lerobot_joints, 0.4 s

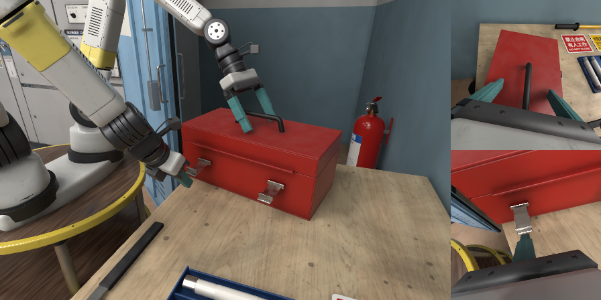R joints 20 23 36 138 57 13 61, 451 57 946, 15 59 -79, 97 -25 0, 0. L joints 39 7 31 118 11 24 139, 608 206 1087, 54 -20 -82, -35 -94 0, 110. Camera 770 -518 1342, -31 85 -42, 94 34 0
{"right_j1.pos": 20.4, "right_j2.pos": 23.5, "right_j3.pos": 36.3, "right_j4.pos": 138.3, "right_j5.pos": 57.1, "right_j6.pos": 13.0, "right_j7.pos": 60.5, "right_grip.pos": 0, "left_j1.pos": 38.6, "left_j2.pos": 7.5, "left_j3.pos": 31.0, "left_j4.pos": 117.9, "left_j5.pos": 11.3, "left_j6.pos": 24.4, "left_j7.pos": 139.0, "left_grip.pos": 100}

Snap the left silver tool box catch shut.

{"right_j1.pos": 14.1, "right_j2.pos": 16.5, "right_j3.pos": 30.1, "right_j4.pos": 136.1, "right_j5.pos": 51.1, "right_j6.pos": 20.4, "right_j7.pos": 70.7, "right_grip.pos": 0, "left_j1.pos": 38.1, "left_j2.pos": 9.2, "left_j3.pos": 30.5, "left_j4.pos": 119.5, "left_j5.pos": 9.9, "left_j6.pos": 21.6, "left_j7.pos": 139.5, "left_grip.pos": 100}
